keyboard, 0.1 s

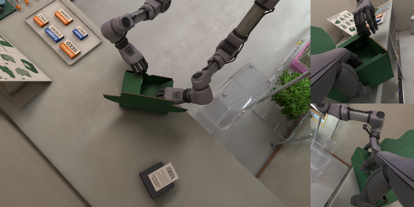R 54 1037 521, 22 96 -14, 72 -26 -64, 67, tips 15 5 124, 24 87 125, 5 88 125, -14 87 122, -37 92 108. L 199 1075 380, -13 98 12, 98 15 -11, 44, tips 15 -20 124, 23 -78 125, 5 -79 125, -14 -79 120, -37 -88 109. Base. Camera 1961, 13 95 30, 99 -13 0

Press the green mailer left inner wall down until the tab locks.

L> a1 x3 ring 0 2 1
